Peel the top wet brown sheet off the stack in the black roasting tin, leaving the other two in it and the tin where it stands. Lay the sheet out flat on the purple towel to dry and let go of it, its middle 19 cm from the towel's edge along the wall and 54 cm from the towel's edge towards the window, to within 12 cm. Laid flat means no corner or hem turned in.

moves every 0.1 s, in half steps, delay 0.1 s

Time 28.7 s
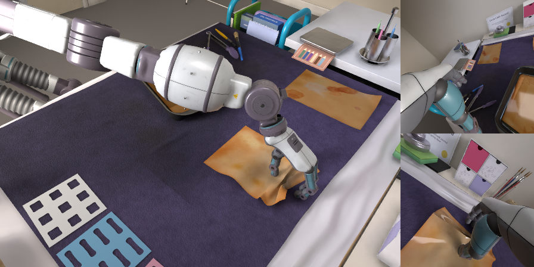C545 R566673370500600500572500430062t521517654i530599655m505599655e439607425 L503604536500600500400500498119t522514652i530370654m506370654e444585640

R507498494
R502502500e504520511
R498492492e495506495 L500500498
R498478492e495500497 L498498498
R498476492e496496499
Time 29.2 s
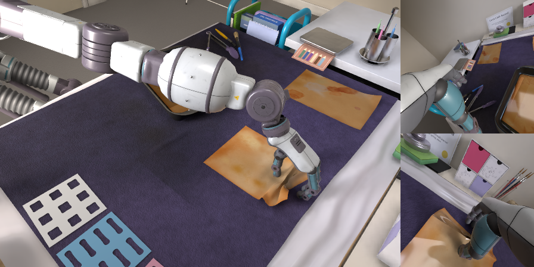C545 R568673369500600500572500431062t521517653i530599655m505599655e443612433 L503604536500600500400500498119t522514652i530370654m506370654e444585640

L500500502
hold
hold
hold
R500498500
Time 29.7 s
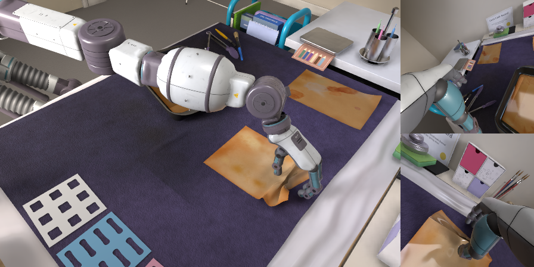C545 R568670368500600500572500430062t521517653i530599655m505599655e444612433 L503604536500600500400500498119t522514652i530370654m506370654e444585640

R500498500
R498494502t500503500i500497500m500496500
R491490508t500507500i500493500m500493500
R484484511t500510500i500490500m500490500
R479478515t500510500i500490500m500495500
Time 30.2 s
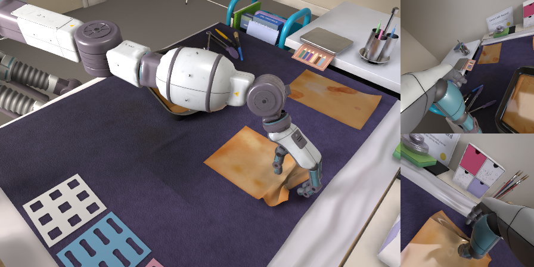C545 R567669369500600500572500430056t521519654i530596655m506595655e440612426 L503605536500600500400500498119t522514652i530370654m506370654e444585640

R482470520t500504500i500495500m500495500 L500498500
R483472518t500504500i500497500m500496500
R486478513i500498500m500498500
R491486506t500501500i500499500m500499500
R495490505t500501500i500499500
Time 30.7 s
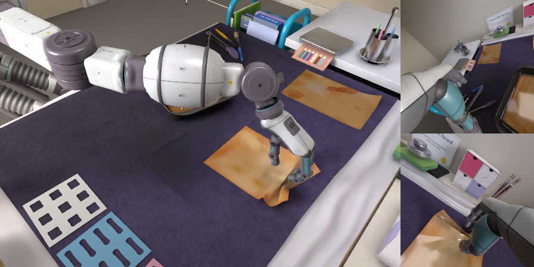C545 R562663373500600500572500430037t521529654i530587655m506587655e429609412 L503604536500600500400500498119t522514652i530370654m506370654e444585641

Rm500499500
hold
R500500500
hold
Rt500499500i500501500m500501500
R506502511500500498500t500496500i500505500m500504500
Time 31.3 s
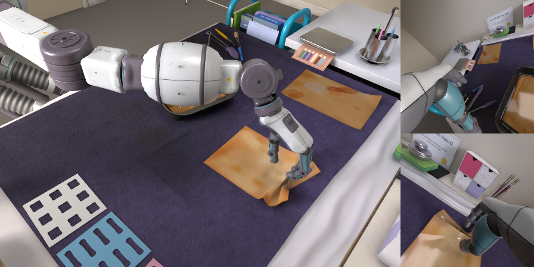C545 R562662374500600500572500430036t521529654i530586655m506586655e429608411 L503604536500600500400500498119t522514652i530370654m506370654e444585640

R515506521t500493500i500507500m500507500
R516512529
R514518528
R510528516
R504534507
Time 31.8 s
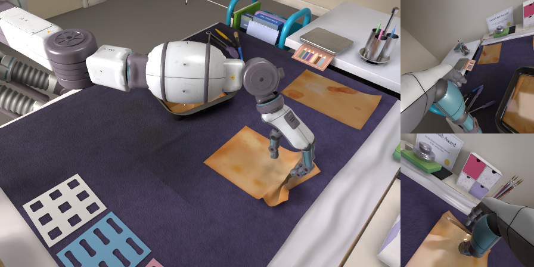C545 R565664379501600500572499430049t521523654i530593655m506593655e431609413 L503604536500600500400500498119t522514652i530370654m506370654e444585640

R500534500
R500530500 L500500498
R500524500
R500520500 L500500500
hold
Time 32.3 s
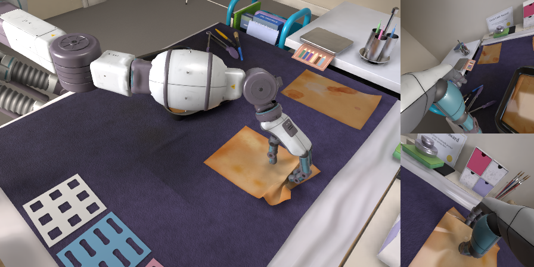C545 R565671380501600500572499430050t521523654i530593654m506593655e431612414 L503604536500600500400500498119t522514652i530370654m506370654e444585640

R500510500
R500508500
hold
hold
hold
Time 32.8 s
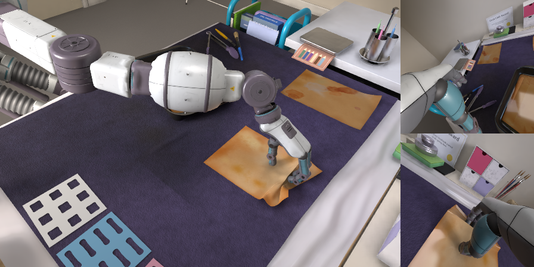C545 R565673380501600500572499430050t521523654i530593655m506593654e431613414 L503604536500600500400500498119t522514652i530370654m506370654e444585640

Ri501500500m500501500
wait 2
R502502498i500502500m500502500
R504502497t500499499m500503500
R505502495t500496499i500506500m501507500
R507502494t500499500i500503500m501504501
